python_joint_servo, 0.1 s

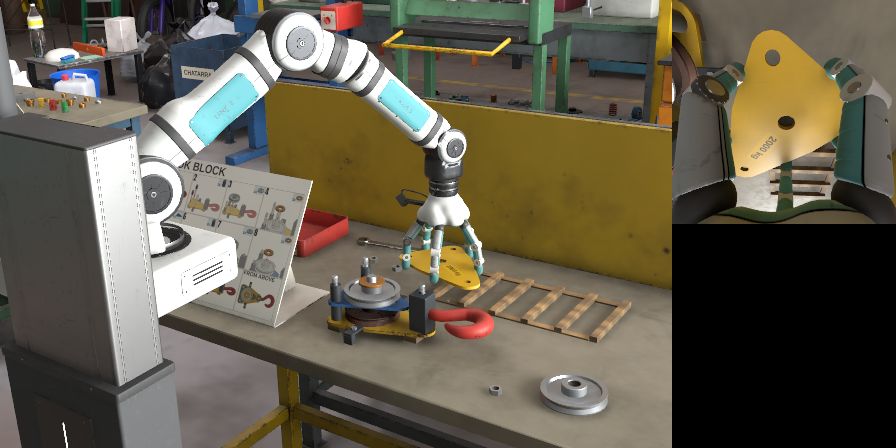R joints 25 47 85 0 49 27, 616 -259 79, -1 1 -100, 62 -78 -1, 136, tips 0 -76 149, 76 -25 148, 44 61 149, -42 65 149, -73 -28 148. Torso joints 697. Base. Camera -907 -1144 833, 74 57 -35, 59 -80 -4
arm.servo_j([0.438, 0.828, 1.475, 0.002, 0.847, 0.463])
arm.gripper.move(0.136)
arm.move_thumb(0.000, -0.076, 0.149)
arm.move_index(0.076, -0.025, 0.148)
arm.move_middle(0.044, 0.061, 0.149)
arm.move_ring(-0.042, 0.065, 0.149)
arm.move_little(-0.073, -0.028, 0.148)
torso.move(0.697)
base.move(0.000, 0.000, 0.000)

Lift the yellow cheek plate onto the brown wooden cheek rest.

arm.servo_j([0.436, 0.904, 1.431, 0.003, 0.799, 0.489])
arm.gripper.move(0.121)
arm.move_thumb(0.001, -0.052, 0.150)
arm.move_index(0.032, -0.011, 0.147)
arm.move_middle(0.036, 0.020, 0.147)
arm.move_ring(-0.040, 0.019, 0.147)
arm.move_little(-0.040, 0.006, 0.146)
